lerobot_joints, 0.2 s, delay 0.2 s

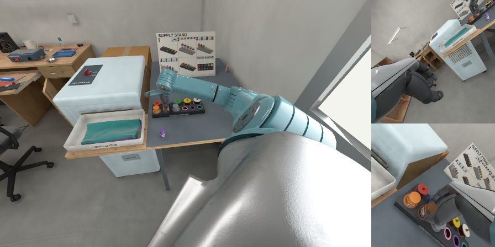R joints 29 61 -19 97 30 -81 64, 502 -517 60, 0 0 -100, 67 -75 0, 25, tips 16 26 124, 21 67 126, 4 66 124. L joints 83 82 -89 140 48 -38 40, 418 218 147, 20 -14 -97, -80 55 -25, 32, tips 15 -23 124, 21 -70 125, 4 -70 125. Torso joints 307. Base. Head -59 46. Camera 110 -69 523, 36 -60 -72, -86 -51 0
{"right_j1.pos": 28.6, "right_j2.pos": 60.9, "right_j3.pos": -19.3, "right_j4.pos": 97.2, "right_j5.pos": 30.5, "right_j6.pos": -81.0, "right_j7.pos": 64.4, "right_grip.pos": 26, "right_thumb_x.pos": 16.3, "right_thumb_y.pos": 26.5, "right_thumb_z.pos": 124.4, "right_index_x.pos": 21.3, "right_index_y.pos": 67.0, "right_index_z.pos": 125.9, "right_middle_x.pos": 3.7, "right_middle_y.pos": 66.3, "right_middle_z.pos": 124.4, "left_j1.pos": 83.4, "left_j2.pos": 81.9, "left_j3.pos": -89.1, "left_j4.pos": 139.5, "left_j5.pos": 48.5, "left_j6.pos": -38.4, "left_j7.pos": 40.1, "left_grip.pos": 33, "left_thumb_x.pos": 15.5, "left_thumb_y.pos": -23.3, "left_thumb_z.pos": 123.8, "left_index_x.pos": 21.2, "left_index_y.pos": -69.9, "left_index_z.pos": 125.1, "left_middle_x.pos": 4.1, "left_middle_y.pos": -69.9, "left_middle_z.pos": 125.1, "t1.pos": 306.8, "forward.pos": 0.0, "left.pos": 0.0, "turn_left.pos": 0.0, "pan.pos": -59.0, "tilt.pos": 45.9}

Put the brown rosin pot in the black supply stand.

{"right_j1.pos": 27.9, "right_j2.pos": 60.4, "right_j3.pos": -19.6, "right_j4.pos": 96.6, "right_j5.pos": 29.7, "right_j6.pos": -79.9, "right_j7.pos": 64.7, "right_grip.pos": 11, "right_thumb_x.pos": 16.3, "right_thumb_y.pos": 38.5, "right_thumb_z.pos": 121.4, "right_index_x.pos": 20.5, "right_index_y.pos": 56.4, "right_index_z.pos": 123.0, "right_middle_x.pos": 4.2, "right_middle_y.pos": 65.3, "right_middle_z.pos": 124.6, "left_j1.pos": 83.4, "left_j2.pos": 81.9, "left_j3.pos": -89.1, "left_j4.pos": 139.5, "left_j5.pos": 48.5, "left_j6.pos": -38.4, "left_j7.pos": 40.1, "left_grip.pos": 33, "left_thumb_x.pos": 15.2, "left_thumb_y.pos": -22.5, "left_thumb_z.pos": 124.2, "left_index_x.pos": 20.7, "left_index_y.pos": -70.6, "left_index_z.pos": 125.0, "left_middle_x.pos": 4.1, "left_middle_y.pos": -70.1, "left_middle_z.pos": 124.8, "t1.pos": 306.8, "forward.pos": 0.0, "left.pos": -0.1, "turn_left.pos": 0.0, "pan.pos": -58.9, "tilt.pos": 45.9}
